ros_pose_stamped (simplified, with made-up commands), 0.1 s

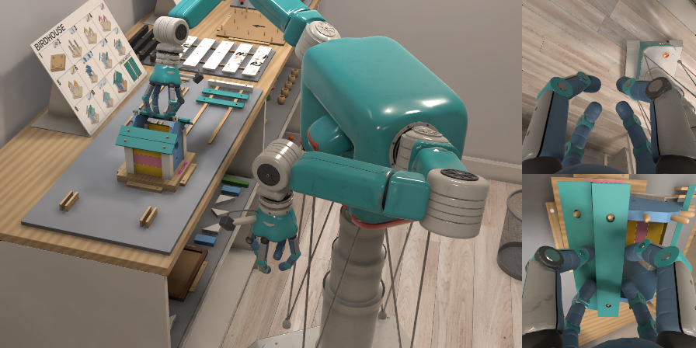R 455 -324 160, 22 34 -91, 94 17 29, 42, tips 0 -28 123, 29 0 123, 0 28 123, -28 0 123. L 388 359 216, 0 0 -100, 70 -72 0, 26, tips 0 19 123, 20 0 123, 0 -20 123, -20 0 124. Base. Camera 743 1270 1083, -28 -78 -57, -95 31 4
right_pose: {position: {x: 0.4550, y: -0.3238, z: 0.1600}, orientation: {x: -0.609, y: -0.765, z: -0.208, w: 0.019}}
right_gripper: {position: 0.0423}
right_thumb: {thumb_x: 0.0000, thumb_y: -0.0276, thumb_z: 0.1229}
right_index: {index_x: 0.0293, index_y: 0.0000, index_z: 0.1226}
right_middle: {middle_x: 0.0000, middle_y: 0.0281, middle_z: 0.1230}
right_ring: {ring_x: -0.0284, ring_y: 0.0000, ring_z: 0.1226}
left_pose: {position: {x: 0.3875, y: 0.3588, z: 0.2161}, orientation: {x: -0.926, y: -0.376, z: 0.001, w: 0.001}}
left_gripper: {position: 0.0261}
left_thumb: {thumb_x: 0.0000, thumb_y: 0.0194, thumb_z: 0.1234}
left_index: {index_x: 0.0202, index_y: 0.0000, index_z: 0.1226}
left_middle: {middle_x: 0.0000, middle_y: -0.0201, middle_z: 0.1227}
left_ring: {ring_x: -0.0198, ring_y: 0.0000, ring_z: 0.1236}
base: {forward: 0.0000, left: 0.0000, turn_left: 0.000}

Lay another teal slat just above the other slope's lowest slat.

right_pose: {position: {x: 0.4550, y: -0.3237, z: 0.1600}, orientation: {x: -0.609, y: -0.765, z: -0.208, w: 0.020}}
right_gripper: {position: 0.0451}
right_thumb: {thumb_x: 0.0000, thumb_y: -0.0291, thumb_z: 0.1226}
right_index: {index_x: 0.0299, index_y: 0.0000, index_z: 0.1225}
right_middle: {middle_x: 0.0000, middle_y: 0.0294, middle_z: 0.1225}
right_ring: {ring_x: -0.0290, ring_y: 0.0000, ring_z: 0.1225}
left_pose: {position: {x: 0.3873, y: 0.3588, z: 0.2163}, orientation: {x: -0.926, y: -0.376, z: 0.001, w: 0.001}}
left_gripper: {position: 0.0262}
left_index: {index_x: 0.0203, index_y: 0.0000, index_z: 0.1226}
left_middle: {middle_x: 0.0000, middle_y: -0.0210, middle_z: 0.1232}
left_ring: {ring_x: -0.0202, ring_y: 0.0000, ring_z: 0.1234}
